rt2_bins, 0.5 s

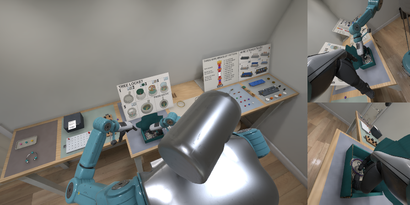R 449 -20 17, 0 0 -100, 50 87 0, 8, tips 18 30 106, 18 62 108, 7 43 69. L 416 167 192, 0 0 -100, -31 95 0, 72, tips 15 13 123, 15 -105 124, 6 -43 74. Base. Camera -36 188 966, 61 -25 -75, -38 -93 0

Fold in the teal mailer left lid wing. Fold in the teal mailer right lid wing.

0 128 128 139 128 128 128 232 128 128 128 128 128 128 127 128 130 128 128 128 128 128 128 65 128 128 128 128 128 128 128 128 128 128 128 128
